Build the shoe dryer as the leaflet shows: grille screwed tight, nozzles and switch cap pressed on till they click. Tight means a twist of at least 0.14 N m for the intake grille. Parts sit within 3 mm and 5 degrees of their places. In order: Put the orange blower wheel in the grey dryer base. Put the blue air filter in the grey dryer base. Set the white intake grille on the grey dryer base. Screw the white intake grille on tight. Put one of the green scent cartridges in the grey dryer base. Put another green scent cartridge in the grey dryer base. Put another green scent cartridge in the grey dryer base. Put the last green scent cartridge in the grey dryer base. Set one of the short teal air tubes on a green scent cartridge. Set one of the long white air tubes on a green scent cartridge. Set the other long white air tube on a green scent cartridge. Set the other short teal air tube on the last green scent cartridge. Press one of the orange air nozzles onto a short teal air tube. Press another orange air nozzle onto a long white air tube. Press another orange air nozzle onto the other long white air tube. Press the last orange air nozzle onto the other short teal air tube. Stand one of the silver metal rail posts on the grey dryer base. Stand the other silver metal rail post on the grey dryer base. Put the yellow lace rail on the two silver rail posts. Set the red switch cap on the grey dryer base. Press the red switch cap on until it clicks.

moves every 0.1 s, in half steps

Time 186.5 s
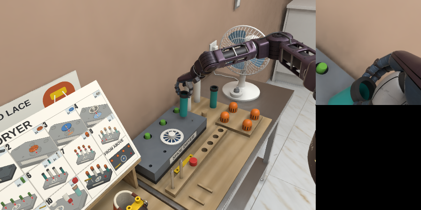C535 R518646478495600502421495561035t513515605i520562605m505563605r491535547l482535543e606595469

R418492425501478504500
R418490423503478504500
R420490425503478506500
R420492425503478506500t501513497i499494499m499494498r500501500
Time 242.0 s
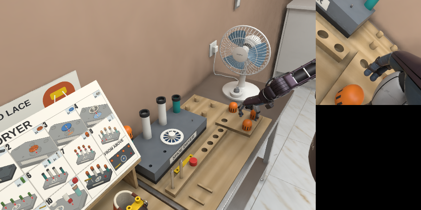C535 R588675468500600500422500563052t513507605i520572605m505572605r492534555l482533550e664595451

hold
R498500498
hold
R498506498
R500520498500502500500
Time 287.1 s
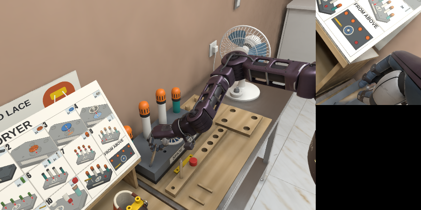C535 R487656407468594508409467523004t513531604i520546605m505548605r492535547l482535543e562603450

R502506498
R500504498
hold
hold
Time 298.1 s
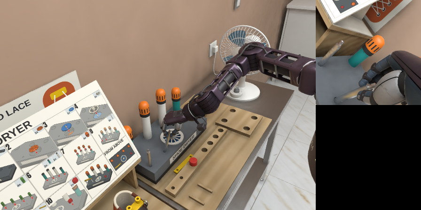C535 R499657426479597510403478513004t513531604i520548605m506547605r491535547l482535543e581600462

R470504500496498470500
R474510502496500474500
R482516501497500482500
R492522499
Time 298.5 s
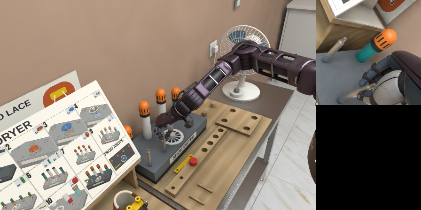C535 R494660427496600507401495513004t513531604i520548605m506547605r491535547l482535543e573597458

R498526498
R502516498
R502506498
hold
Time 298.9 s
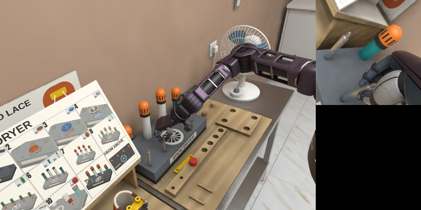C535 R494664427496600507401495513004t513531604i520548605m506547605r491535547l482535543e572599457

hold
Rt501508497i499495498m499496498
Rt500503499i500498499m500498499
Rt500499500i500501500m500501500
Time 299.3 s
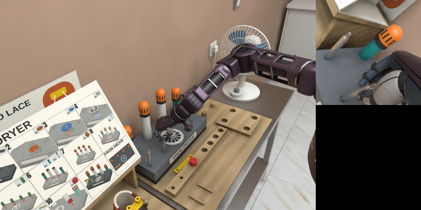C535 R494664427495600507401495513005t513531604i521548605m505548605r491535547l482535543e572599457

Rt500497500i500503500m501503500
Rt500495500i500505500m500505500
Rt500494500i500506500m500507500r500500501l500498502
Rt500496500i499504500m500505500r500499505l500499502
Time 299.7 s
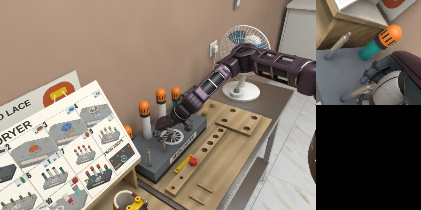C535 R494664427495600507401495513016t513525605i521554605m505554605r491535548l482534544e572599457

Ri499501500m500502500r500500504l500498504
Rr500499502
Rm500499500r500500502l500500501
Rl501500501
Rl501500501
R502494498r500500502
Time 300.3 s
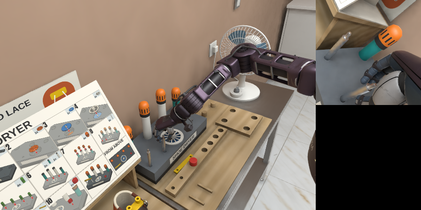C535 R494664427495600507401495513017t513524604i520554605m505554605r491535553l482533547e572599457

R502478498l500500501e498480500
R502458498l500500501
R508444497500502498500r500500501l500500501
R520442497497506496500l500500501
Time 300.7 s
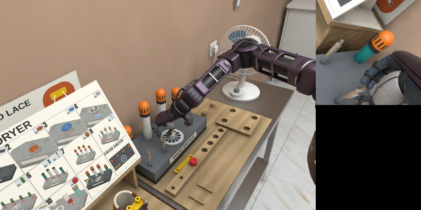C535 R494658427495600507401495513017t513524604i520554605m505554605r491534554l482533549e573594458

R548470497495516493500l500500501
R577510499492526487500r500499501
R583546498492528485500
R581568498492528485500e526528512
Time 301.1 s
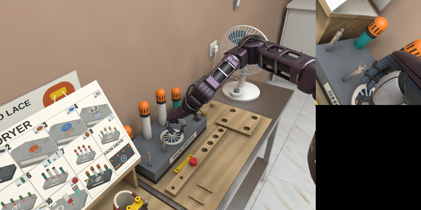C535 R509657427504600502404503529017t513524604i520554605m505554605r491534556l482533550e579594462

R577578499490528487500e526532510
R577580499490528487500e525538508
R575578499492526487500e523536507
R568574498492524489500
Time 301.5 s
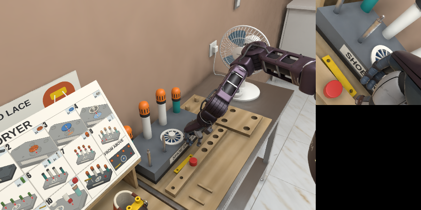C535 R525674427513599493413515547017t513524604i520554605m505554605r491534556l482533550e585602464

R548560497495516493500
R526544498497508494500
R508524499
R502508498
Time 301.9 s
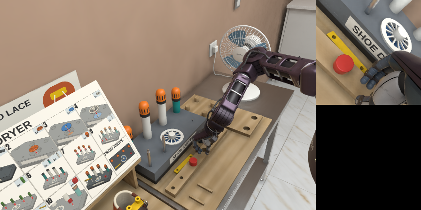C535 R532684427517598489418520554017t513524604i520554605m505554605r491534556l482533550e587607464

hold
hold
Rt504502500i501504501m500501500
Rt523511498i502520501m500510503r500500504l501500501
Rt538527488i503544493m500536503r499506527l500499511
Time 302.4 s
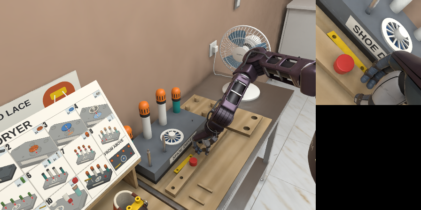C535 R532684427517598489418520554019t520527605i521560606m506557606r491533556l482533550e587607464

Rt538541474i502552483m499561490r495540545l494518534
Rt518548464i501545477m498557481r494577529l484554532
Rt497540467i500524483r495577502l483566511
Rt491523481i500510491m499513490l488552488
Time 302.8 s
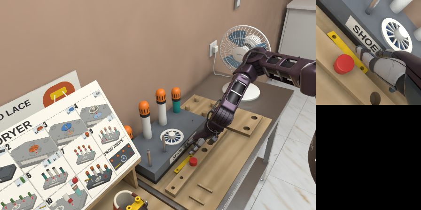C535 R532684427517598489418520554029t557577570i523617586m504620594r486601598l468579587e587607464

Rt494507495i500501498m500503498l497522487
Rt497497505i500494506m500486508r501496503l500505496
Rt493490512i501484513m500438508r503455514l503482511
Rt486486514i502480515m500415478r505421492l511445508
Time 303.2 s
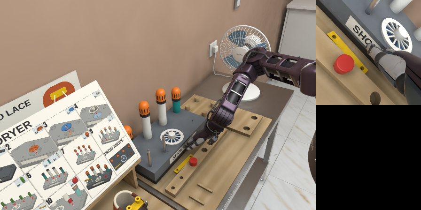C535 R532684427517598489418520554012t548581569i523612590m504599604r487603596l466596578e587607464

Rt480484510i502485510m500434450r505427459l515433480
Rt484490505i501492505r502461452l511453461
Ri500493503l506483466
Rt498498500m500501494l503499486
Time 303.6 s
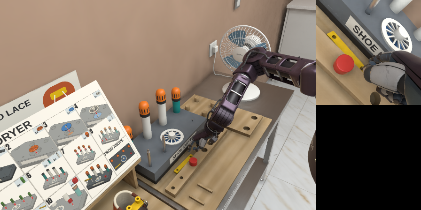C535 R532684427516598489418520554000t528567579i525596601m504533555r491531555l481530551e587607464

Rt500498500r500501495l501501495
R502508498
R504522497502500502500r500500498l500501498
R505528495r500500499
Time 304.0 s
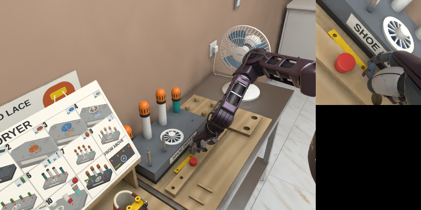C535 R532686427516598490418519554000t528565579i524593602m504534554r491532550l481531546e586608463

R505526495
R504520497
R502516498
R500510498
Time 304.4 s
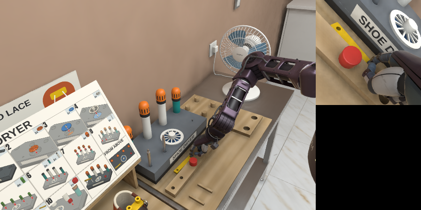C535 R533691426516598490418519554000t528565579i524593602m504534554r491532550l481532546e586611463

hold
R502502498
hold
Ri500498501
R500502500
R498502502
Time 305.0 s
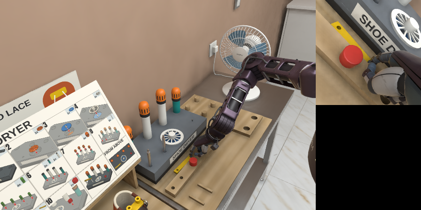C535 R533691427515598490418518554000t528565579i525593602m504534554r491532550l481532546e586611462

R501502506i499498501
R504502512
R506502515
R509502517
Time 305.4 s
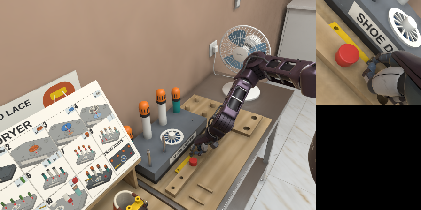C535 R533691428515598490417518553000t528565579i525592602m504534554r491532550l481532546e588611463

R511502521
R513502522i497500500e515488508
R514502524
R514502524
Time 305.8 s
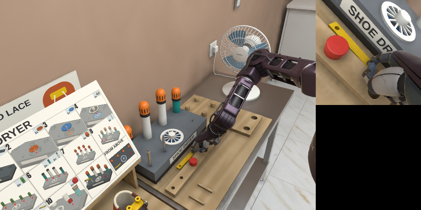C535 R535691433515598490417518553000t528565579i525592602m504534554r491532550l481532546e591609465

R514502524
R514502524
R511502519
hold
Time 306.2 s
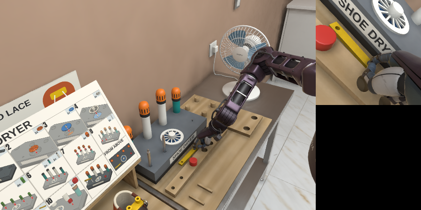C535 R538691438515598490417518553000t528565579i525592602m504534554r491532550l481532546e596608466

R503502504
Ri498499500
hold
R507502509
R520502525
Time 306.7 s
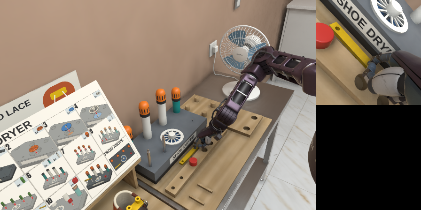C535 R538691439515598490417518553000t528565579i524592602m504534554r491532550l481532546e597608466

R530502538
R537502545
R539502549i498498501
R539502549
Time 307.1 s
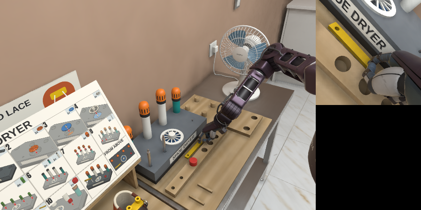C535 R544691446515598490417518553000t528565579i524593601m504534554r491532550l481532546e607606468

R537502549
R539502549
R537502549
R536502549
